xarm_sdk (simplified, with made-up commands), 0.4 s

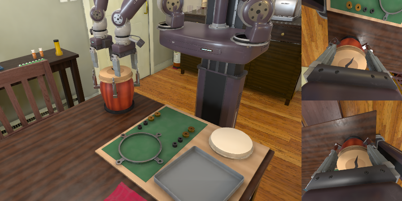R 321 -388 224, 0 0 -100, -100 -3 0, 92. L 316 -229 223, -1 0 -100, 100 4 -1, 92. Base. Camera 883 486 597, -61 -61 -51, -69 72 -3
right.set_servo_cartesian([321.1, -388.4, 224.4, -179.8, -0.2, -88.1])
right.set_gripper_position(829)
left.set_servo_cartesian([315.8, -229.3, 222.8, -179.5, -0.1, 92.4])
left.set_gripper_position(830)
base.move(0.0, 0.0, 0.0)

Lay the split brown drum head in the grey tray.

right.set_servo_cartesian([322.2, -388.7, 191.8, -179.7, -0.2, -88.1])
left.set_servo_cartesian([316.0, -229.8, 191.3, -179.6, 0.0, 92.4])
